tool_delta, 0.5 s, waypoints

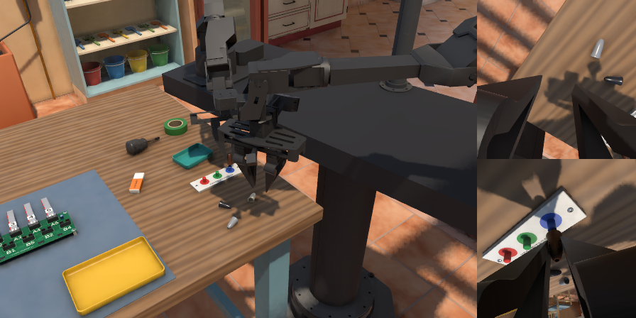R -40 530 780, 8 88 -48, 99 -1 15, 10. L 24 471 604, 2 100 0, -85 2 52, 27. Camera 575, -2 57 82, 100 4 0

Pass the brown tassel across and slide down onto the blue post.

R501499504500501500490 L500500500500500500500
